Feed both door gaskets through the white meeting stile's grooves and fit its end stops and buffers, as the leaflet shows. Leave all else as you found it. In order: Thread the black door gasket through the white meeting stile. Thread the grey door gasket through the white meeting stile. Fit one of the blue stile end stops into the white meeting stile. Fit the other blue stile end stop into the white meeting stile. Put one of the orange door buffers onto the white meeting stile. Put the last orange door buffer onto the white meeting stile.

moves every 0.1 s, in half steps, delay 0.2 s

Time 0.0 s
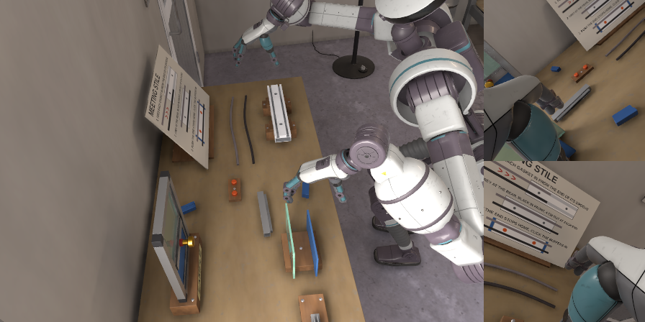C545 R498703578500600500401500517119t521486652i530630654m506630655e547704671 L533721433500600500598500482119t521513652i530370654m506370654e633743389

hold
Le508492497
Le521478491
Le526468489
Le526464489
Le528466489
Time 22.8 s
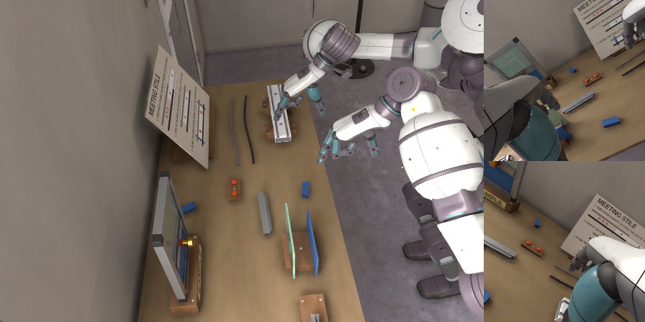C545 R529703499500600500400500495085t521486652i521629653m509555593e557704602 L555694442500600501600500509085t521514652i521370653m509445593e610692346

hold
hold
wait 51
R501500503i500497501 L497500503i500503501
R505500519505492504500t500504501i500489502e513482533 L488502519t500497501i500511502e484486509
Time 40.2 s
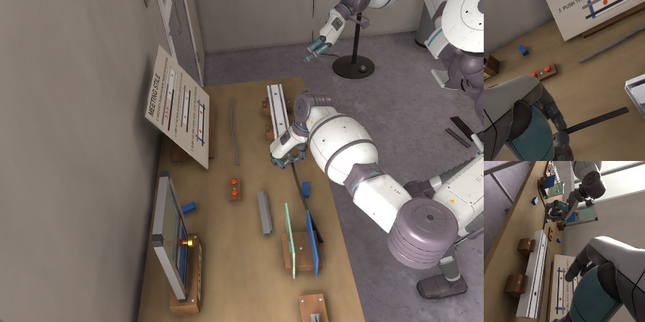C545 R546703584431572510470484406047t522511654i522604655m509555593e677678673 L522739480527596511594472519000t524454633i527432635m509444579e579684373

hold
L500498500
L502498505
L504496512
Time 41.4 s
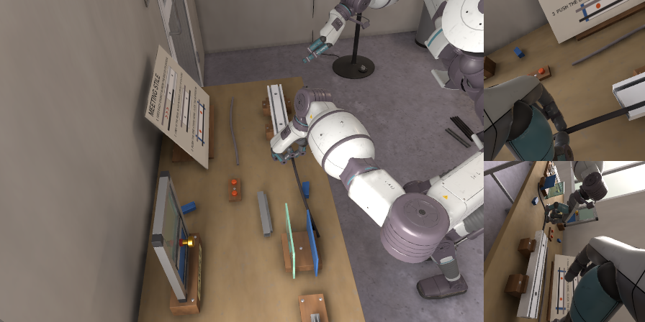C545 R546703584431572510470485406047t522511654i522604655m509555593e677678673 L522738485527596511594472519000t524454633i527432635m509444579e576684377

hold
hold
L500498500
hold
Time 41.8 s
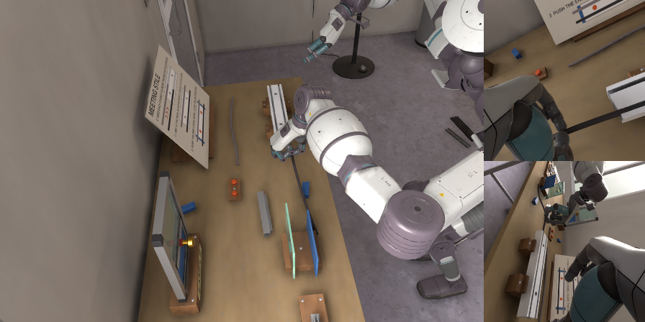C545 R546704584431572510470484406047t522511654i522604655m509555593e677678673 L522738488527596511594472519000t524454633i527432635m509444579e574684379

L500500500
hold
L500502506498502499500t501490495i502509496
L501502520494506500500i501508496
L500504534490508498500t501492496i501507497e474484539
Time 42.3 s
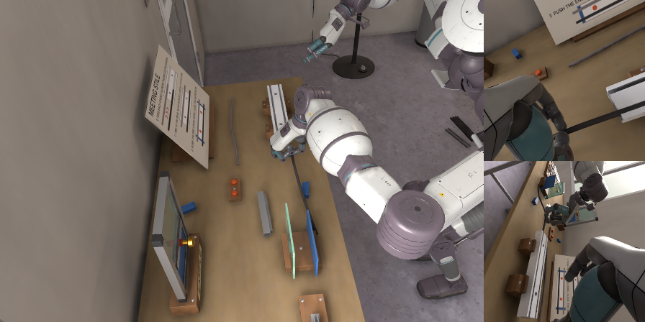C545 R546703584431572510470484406047t522511654i522604655m509555593e677678673 L522738488527596511594472519000t524454633i527432635m509444579e574684379

L499504547489510500500
L497502552491508501500i501506497
L497500552t501492496
L497500546498500499500
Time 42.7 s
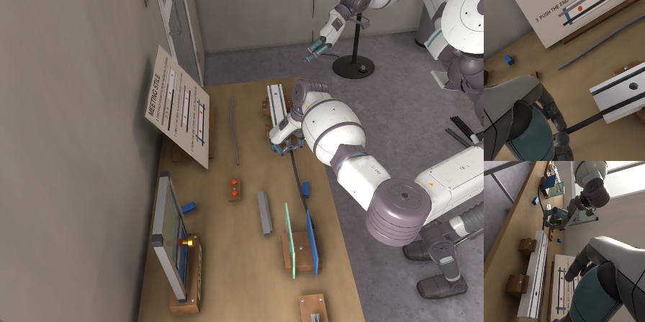C545 R546704584431572511470485406047t522511654i522604655m509555593e677679673 L522739495527596503595472515000t524454634i527432635m509444579e570682386

L498500538
L498500527t501493496
Lt501493497
hold
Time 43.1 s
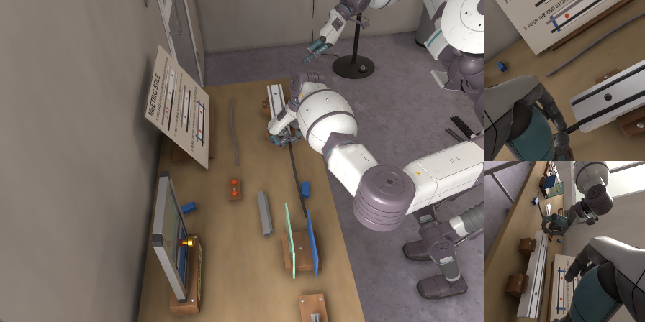C545 R546703584431572510470485406047t522511654i522604655m509555593e677679673 L521739504528596501595472515000t524454634i527432635m509444579e564682396

L500500500
Li501505497e501496498
hold
hold
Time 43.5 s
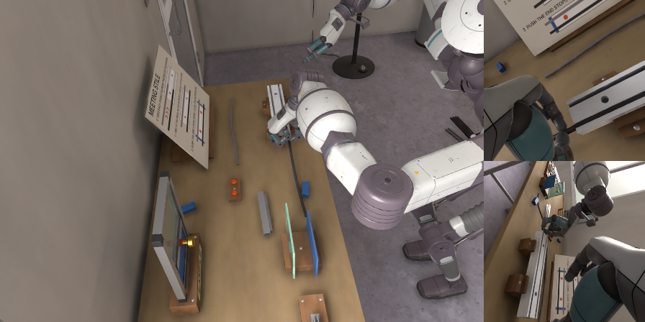C545 R546703584431572510470485406047t522511654i522604655m509555593e677679673 L521739505528596501595472515000t524454634i527432635m509444579e564682397

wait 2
L500502500t501495497i501504498m500501501
L501502498t500501498i500498499m500501506
Lt500507499i499491500m500500507
L501502496t500509500i498489500m500502510
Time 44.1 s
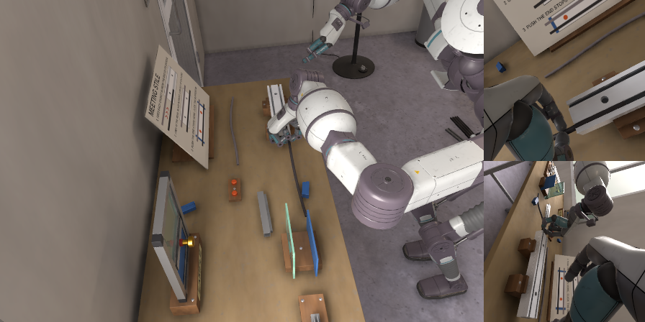C545 R546703584431572510470484406047t522511654i522604655m509555593e677679673 L521739505528596501595472515000t524454634i527431635m509444579e564682397

L501506487506498500500t500508501i498491501m500501509
L501510475513496501500t500504500i499496500
L503518452519494501500i500499500e537530426
L507524436525492501500e553538407
